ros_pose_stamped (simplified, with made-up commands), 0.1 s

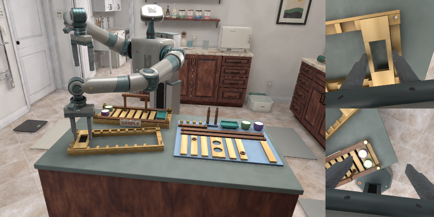R 603 1 318, 0 0 -100, 0 -100 0, 128. L 794 219 40, 1 1 -100, 72 -70 0, 57. Base. Camera 1325 1126 636, -72 -57 -40, -63 78 2
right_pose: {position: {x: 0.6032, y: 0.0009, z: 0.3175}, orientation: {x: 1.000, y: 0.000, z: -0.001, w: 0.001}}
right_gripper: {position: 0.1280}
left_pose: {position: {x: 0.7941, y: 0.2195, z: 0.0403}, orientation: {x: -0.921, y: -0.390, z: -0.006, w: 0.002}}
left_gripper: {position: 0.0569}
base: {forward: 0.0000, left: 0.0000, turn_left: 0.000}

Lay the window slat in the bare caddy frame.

right_pose: {position: {x: 0.6030, y: 0.0008, z: 0.3176}, orientation: {x: 1.000, y: 0.000, z: -0.001, w: 0.000}}
left_pose: {position: {x: 0.7943, y: 0.2200, z: 0.0356}, orientation: {x: -0.921, y: -0.391, z: -0.003, w: 0.000}}
left_gripper: {position: 0.0462}
base: {forward: 0.0001, left: 0.0000, turn_left: 0.000}
